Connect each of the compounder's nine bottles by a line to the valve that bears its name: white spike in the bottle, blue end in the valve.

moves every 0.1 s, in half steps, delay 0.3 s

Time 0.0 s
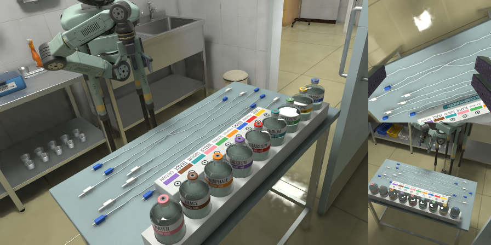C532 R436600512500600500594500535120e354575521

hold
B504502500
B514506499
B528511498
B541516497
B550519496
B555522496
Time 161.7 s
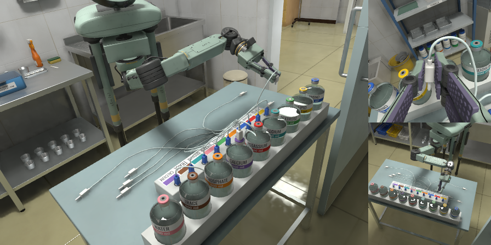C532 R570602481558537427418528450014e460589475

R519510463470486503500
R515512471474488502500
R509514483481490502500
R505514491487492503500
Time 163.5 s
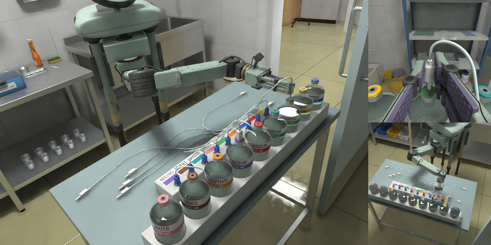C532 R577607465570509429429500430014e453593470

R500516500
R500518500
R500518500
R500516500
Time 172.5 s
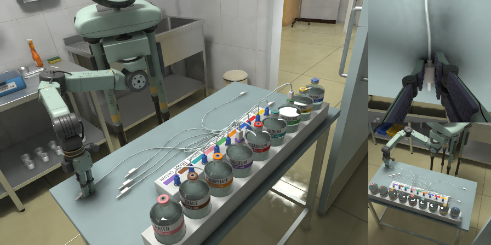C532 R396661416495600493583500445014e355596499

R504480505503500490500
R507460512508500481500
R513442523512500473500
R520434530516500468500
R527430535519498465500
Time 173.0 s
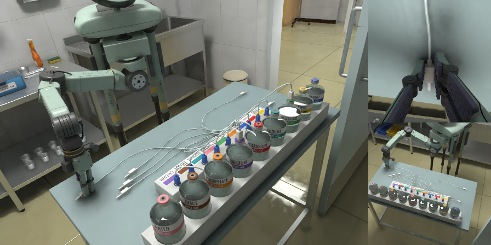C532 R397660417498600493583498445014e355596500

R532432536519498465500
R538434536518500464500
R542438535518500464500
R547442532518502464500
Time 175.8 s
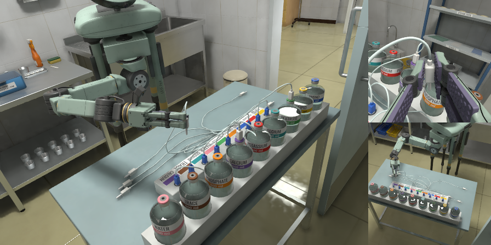C532 R489599414595505469471479407014e361610489

R546512452515538496500
R531512461512534499500e574406494
R518514474510528500500e557434499
R509514485508522501500e541456501
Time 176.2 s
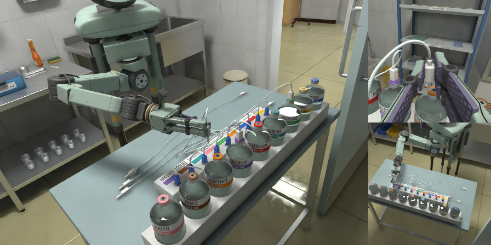C532 R503600403585503447448493415014e374592483

R504512495507516502500e526476500
R500506497e513486500
R499502498500504500500e506494501
Re501498502
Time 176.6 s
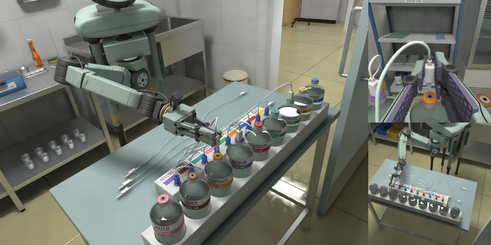C532 R507603397572507431431500428014e386578482

hold
hold
R500504500501500502500
R500510500500500503500e498506497
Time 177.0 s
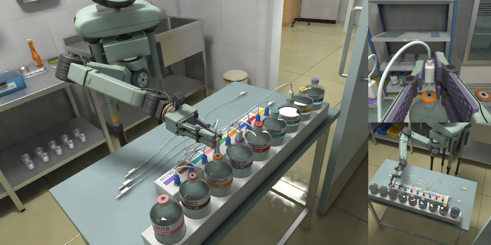C532 R507604397569508428428500431014e388576482

R501512502500500503500e492516493
R501512502e491520492
R500510500e492520493
R500510500e492520493
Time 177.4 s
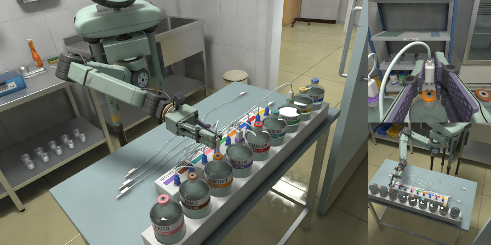C532 R507605397569509428428499431014e388578481

R500512500e492520493
R500512500e491522492
R500510500e491524492
R500512500e492522493
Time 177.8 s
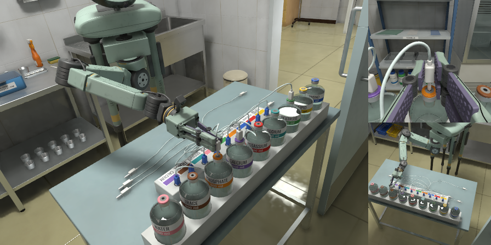C532 R508607397569509428428499431014e387581480

R500516500e491522495
R500518500e492524493
R500514500
R500516500
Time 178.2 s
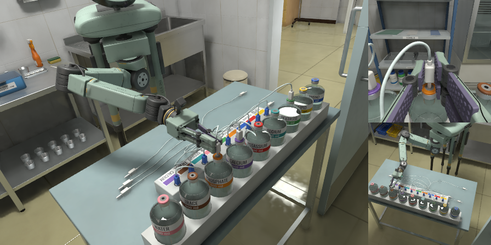C532 R507609397569509428428499431014e385585478

R500520500
R500524500
R500526500
R500520500
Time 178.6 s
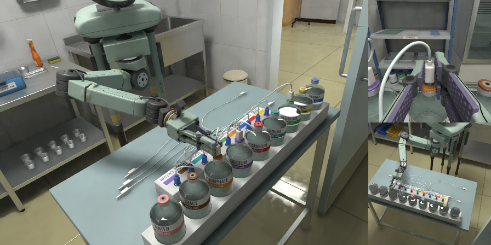C532 R507611397569508428428499431014e384590477

R500524500
R500530500
R500534500
R500538500
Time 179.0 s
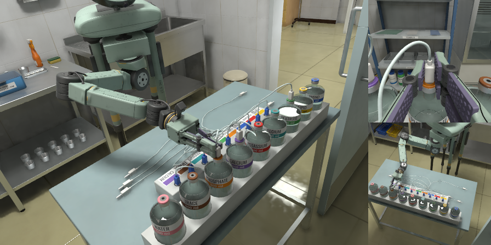C532 R507612397569507428428499431014e384592476

R502504496500500500500
hold
hold
hold
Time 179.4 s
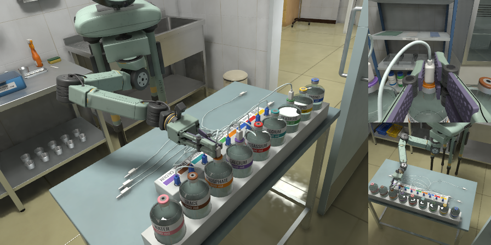C532 R507612397569505428428498431014e383594476

hold
hold
R500500497
R500498497
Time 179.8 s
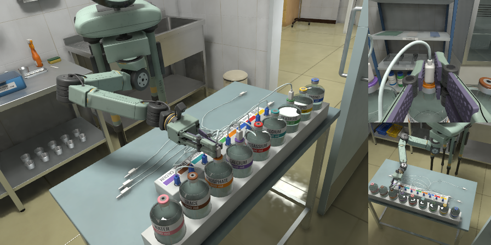C532 R507612397569506428428498431014e383594476

hold
hold
R500498500500500500512
hold
hold
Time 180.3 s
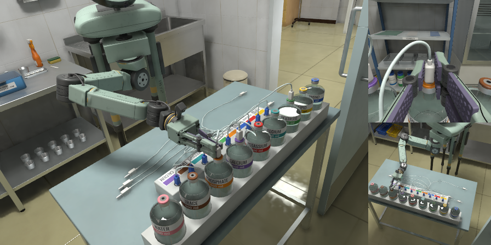C532 R508612396569506428428498431014e383593476

hold
hold
hold
R498500501
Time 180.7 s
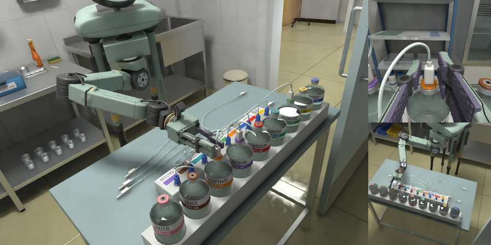C532 R507612396569506428428498431026e383593476

R490500510
R483500521
R482498529506506498500
R487500538514512495500e490482513
R496504561522516493500e492488509
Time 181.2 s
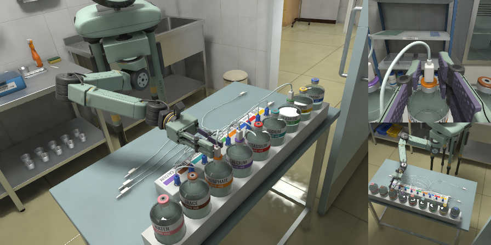C532 R506612398569506428428498431026e383593477

R504510583528518491500e498500501
R514514600533516490500e504512492
R521518605535514490500e513516485
R524518610538512491500
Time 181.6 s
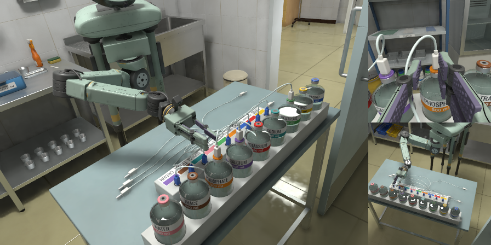C532 R504612408563512423422509438026e380590480

R529516609537510492500e537502479
R530514608536510495500e548512471
R531516605538508496500
R531516602539508498500
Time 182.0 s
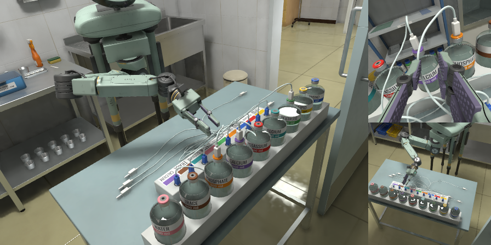C532 R508616434556530423418532453026e384591476

R533514606540508497500
R535516604539508498500
R534516603538508501500
R534516603538510501500
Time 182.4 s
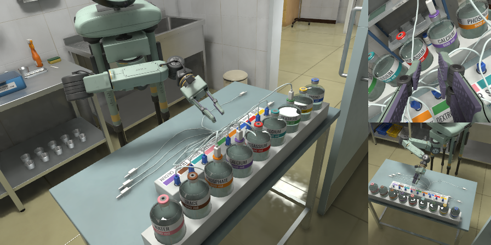C532 R515619456552549431416545469026e396590471

R537516603538512501500e600512479
R537516603538514503500e609516481
R536520606538514506500e608504493
R535520602535516506500e602492505
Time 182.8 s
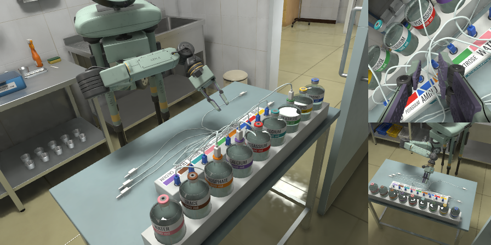C532 R520622475548565441415550485026e409588469

R536522606535518506500e603490512
R536522606533518507500
R537524608533520507500
R538526605532522508500
